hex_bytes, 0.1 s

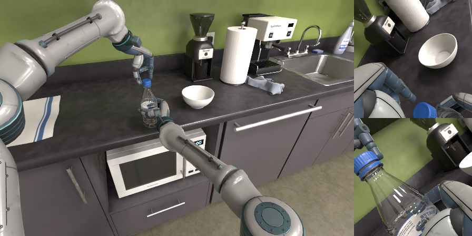R -125 377 620, -85 13 51, 50 -15 86, 34, tips 14 18 121, 21 72 123, 4 63 122, -12 65 119, -27 73 108. L -113 258 609, -1 100 -1, -53 -1 -85, 22, tips 15 -19 122, 15 -76 123, 7 -36 86, -9 -31 78, -18 -32 70. Camera 456, 0 58 82, 100 0 0

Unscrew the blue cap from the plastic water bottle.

800800800800800800CB3800800800800800800800800800800800800800800800808802806800800800DB68007E78008018467FA800800800800800800800800800
